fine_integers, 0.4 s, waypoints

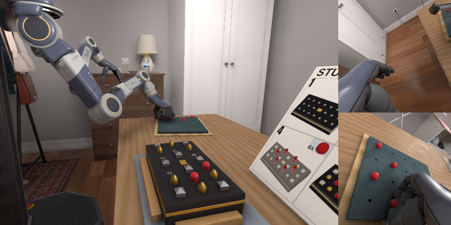R 559 -161 13, 0 0 -100, 63 -78 0, 12, tips 17 28 106, 18 66 108, 6 44 74, -10 40 66, -22 40 59. L 401 175 194, 0 -1 -100, -100 0 0, 96, tips 15 12 123, 21 -106 124, 4 -106 125, -13 -107 122, -28 -104 102. Base. Camera 108 -942 248, 51 83 -21, 85 -52 0
55928,-16098,1327,29609,10435,28,1199,1693,2780,10630,1778,6581,10806,637,4378,7427,-957,3994,6621,-2165,3951,5933,40149,17495,19415,22131,-22205,187,9600,1505,1200,12308,2109,-10567,12423,401,-10621,12529,-1254,-10689,12154,-2814,-10437,10222,0,0,0

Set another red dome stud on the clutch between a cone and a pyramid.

55915,-16122,973,29605,10425,42,869,1791,3178,10625,1793,6132,10735,636,4379,7438,-957,3996,6634,-2153,3952,5939,40153,17496,19411,22136,-22208,195,9600,1505,1200,12308,2109,-10567,12423,401,-10621,12529,-1254,-10689,12154,-2814,-10437,10222,11,-16,2
